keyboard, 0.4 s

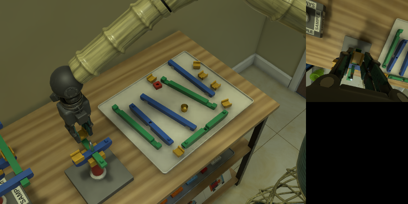R -233 908 621, -1 100 0, 76 0 64, 31. Base. Camera 1147, 0 78 63, 100 0 0

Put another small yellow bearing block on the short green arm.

> d1 f4 w1 e1 x9
